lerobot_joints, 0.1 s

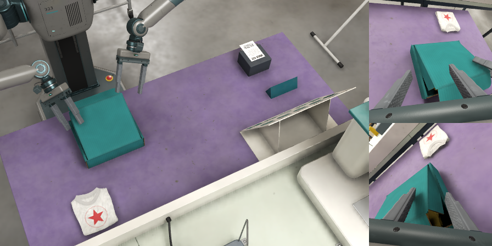R joints 93 46 -99 138 -146 77 142, 610 -147 118, 76 18 -63, -36 -69 -63, 70. L joints 122 46 -116 127 -106 45 88, 607 108 201, 51 -42 -75, -18 -90 39, 88. Torso joints 596. Base. Camera 1698 -226 1669, -48 27 -84, 45 89 2
{"right_j1.pos": 92.8, "right_j2.pos": 46.3, "right_j3.pos": -99.3, "right_j4.pos": 138.0, "right_j5.pos": -145.7, "right_j6.pos": 77.3, "right_j7.pos": 141.5, "right_grip.pos": 55, "left_j1.pos": 121.8, "left_j2.pos": 45.5, "left_j3.pos": -115.6, "left_j4.pos": 126.8, "left_j5.pos": -106.4, "left_j6.pos": 44.6, "left_j7.pos": 88.1, "left_grip.pos": 69, "t1.pos": 596.0, "forward.pos": 0.0, "left.pos": 0.0, "turn_left.pos": 0.0}

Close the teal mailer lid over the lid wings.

{"right_j1.pos": 92.8, "right_j2.pos": 46.3, "right_j3.pos": -99.4, "right_j4.pos": 137.9, "right_j5.pos": -145.7, "right_j6.pos": 77.3, "right_j7.pos": 141.5, "right_grip.pos": 55, "left_j1.pos": 123.7, "left_j2.pos": 44.5, "left_j3.pos": -117.0, "left_j4.pos": 123.1, "left_j5.pos": -93.8, "left_j6.pos": 42.4, "left_j7.pos": 68.4, "left_grip.pos": 72, "t1.pos": 596.5, "forward.pos": 0.1, "left.pos": 0.2, "turn_left.pos": 0.0}
